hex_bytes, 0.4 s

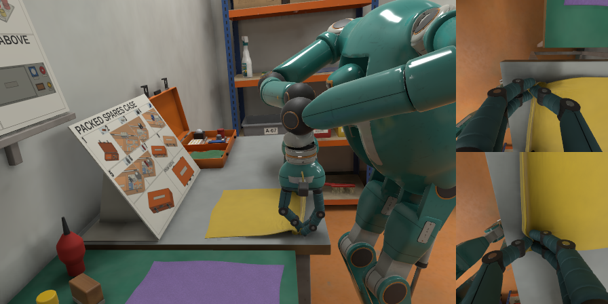R 154 381 853, -2 100 1, -98 -3 18, 0, tips 0 -8 145, 12 3 147, -12 5 147. L 123 383 660, 0 100 1, -98 0 20, 0, tips 0 5 144, 12 -3 146, -12 -4 147. Base. Camera 400, -3 30 95, 100 9 0

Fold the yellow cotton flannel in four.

7FC80C5E1800800800FFF8008008008008008008008008007FF7FE5E5808811802FFF800800800800800800800800800800800800
